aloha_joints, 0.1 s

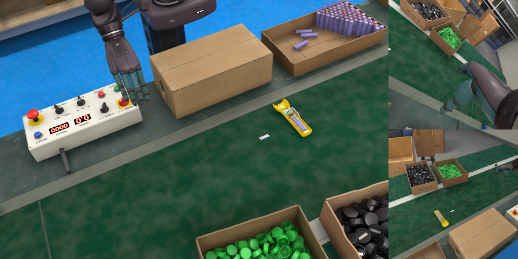R joints 56 36 31 74 4 43 -37, 595 -299 291, 0 0 -100, 100 0 0, 96, tips 15 -12 123, 21 106 124, 4 106 125, -13 107 122, -28 104 102. Torso joints 646. Camera 1391 -418 971, -63 21 -75, 42 90 -10
[0.979, 0.621, 0.543, 1.293, 0.066, 0.750, -0.645, 1.00, 0.015, -0.012, 0.123, 0.021, 0.106, 0.124, 0.004, 0.106, 0.125, -0.013, 0.107, 0.122, -0.028, 0.104, 0.102, 0.646]

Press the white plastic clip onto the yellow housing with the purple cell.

[0.980, 0.623, 0.543, 1.304, 0.067, 0.739, -0.649, 1.00, 0.015, -0.012, 0.123, 0.021, 0.106, 0.124, 0.004, 0.106, 0.125, -0.013, 0.107, 0.122, -0.028, 0.104, 0.102, 0.621]
